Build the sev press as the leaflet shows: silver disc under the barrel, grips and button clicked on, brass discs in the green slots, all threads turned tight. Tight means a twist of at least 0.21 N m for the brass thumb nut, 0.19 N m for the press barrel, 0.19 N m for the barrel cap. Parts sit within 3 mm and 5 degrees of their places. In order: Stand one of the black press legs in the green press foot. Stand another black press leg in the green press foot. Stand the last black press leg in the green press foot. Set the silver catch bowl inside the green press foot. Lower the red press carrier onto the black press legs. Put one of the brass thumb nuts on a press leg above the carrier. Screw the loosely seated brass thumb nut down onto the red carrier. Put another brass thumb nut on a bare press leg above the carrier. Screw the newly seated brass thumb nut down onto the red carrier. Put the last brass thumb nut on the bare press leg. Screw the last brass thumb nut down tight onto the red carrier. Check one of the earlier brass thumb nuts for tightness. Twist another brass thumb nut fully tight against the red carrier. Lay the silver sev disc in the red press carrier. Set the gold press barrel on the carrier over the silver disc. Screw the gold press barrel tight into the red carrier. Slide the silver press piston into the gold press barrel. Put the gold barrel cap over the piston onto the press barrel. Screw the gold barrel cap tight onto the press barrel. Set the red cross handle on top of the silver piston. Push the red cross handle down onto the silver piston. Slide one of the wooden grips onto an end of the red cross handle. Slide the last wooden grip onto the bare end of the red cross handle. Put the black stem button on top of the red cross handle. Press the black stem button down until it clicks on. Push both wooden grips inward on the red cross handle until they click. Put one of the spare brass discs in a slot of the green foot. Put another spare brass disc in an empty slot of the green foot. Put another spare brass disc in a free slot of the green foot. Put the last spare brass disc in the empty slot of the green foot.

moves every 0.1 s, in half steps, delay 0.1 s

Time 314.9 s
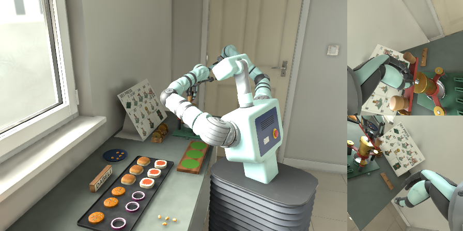C521 R568613710500600500400500500033t512516604i518562606m503562605e641608676 L531628653499600503549503413020t512478605i518446606m503445605e499604573

Lt500503500
hold
hold
hold
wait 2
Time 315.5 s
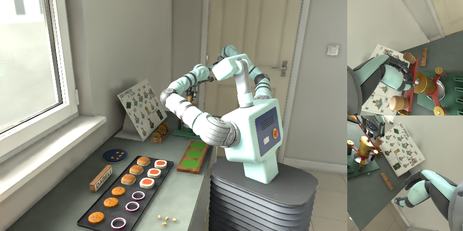C521 R568613710500600500400500500033t512516604i518562606m503562605e641608676 L531628653499600503549503413030t512482605i518440606m503439605e499604573

R490496485500498500500t500506500i500493500m500495500 L501476496
R477496472500494500500t500512500i500488500m500489500 L501456496t500496500i500504500m500503500
R462496456500490500500t500512500i500488499m500488500 L500450497500504500500t500490500i500509500m500509500
R450498442500488500500t500507500i500493499m500495500 L500456497500510500500t500488500i500511500m500512500
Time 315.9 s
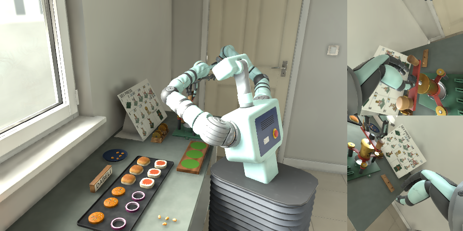C521 R565613707500600500400500497018t512524605i518554606m503555605e640608677 L531622653499600503549503413026t512480605i518442606m503441605e500601573

R440498435500486500500t500504500i500496500m500496500 L500472494497516500500t501495499i500504499m500502499
R436498431500484500500t500501500i500498500m500499500 L500486494496520499500t500499500i500503500m500502500
R437498430500484500500t501506498i500495499m501497499 L498494496497518500500t500499500i500502500m500501500
R439498431500484500500t500502500i500499500m500499500 L500496497499512499500t500493498i499506498m500504499
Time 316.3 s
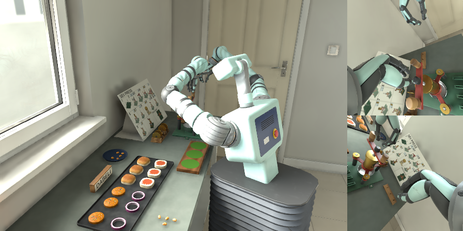C521 R550613691500600501401501485006t513530604i518547605m503549605e630609679 L530618652499600501537501407011t513473605i518450606m503448605e500600572

R446496438499484501500t501506498i500496499m500498499 L501496496499506499500t500498500i500502500m500502500
R453496448499488501500t500499501i500502501m500500501 Lt500498499i500502499
R468498461500492500500i500502500 Lt501494498i500504499m500502499
R481496476500494500500 Lt500501500i499500500m500501500
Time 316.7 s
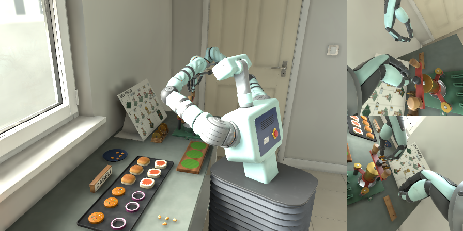C521 R539613681501600500403501476004t513532604i518547605m503549606e621610679 L531618652500600500534500406003t513468603i518454604m503450605e500601572

R493496487i500501500 Lt500496499i500502499m500502499
Lt501492497i500505498m500503499
Rm500499499 Lt501488495i500508497m500504498
Lt500505502i500496502m500500501
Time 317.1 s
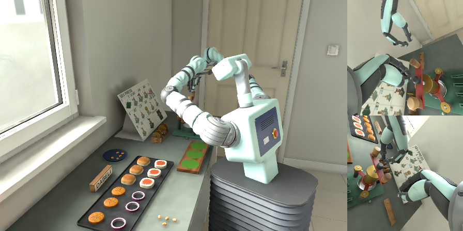C521 R538613679500600500403500474005t513530605i518548605m504548605e619610679 L531618652500600500534500406000t513463602i518456604m503454603e500601572

Lt500504502i500498501
Lt500506502i500497501
Lt500503501
R498496496
hold
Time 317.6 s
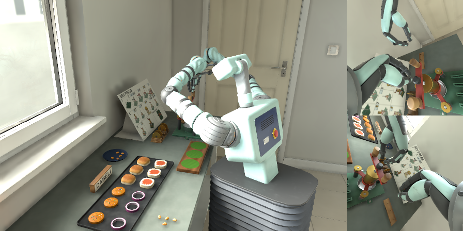C521 R538613679500600500403500474005t513530605i518548605m504548605e619610679 L531618652500600500534500406004t513469604i518453605m503452605e500601572

hold
hold
L500510497
L500524497
L500526497
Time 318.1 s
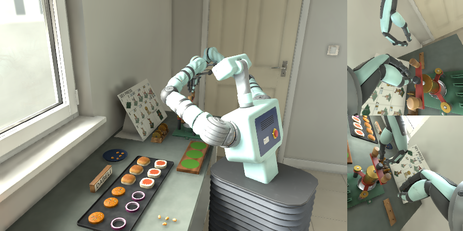C521 R538613679500600500403500474005t513530605i518548605m504548605e619610679 L531619652500600500534500406004t513469604i518452605m503452605e500601572

L501520496503502500500
L501514496
L500510497500500500500
L500508497
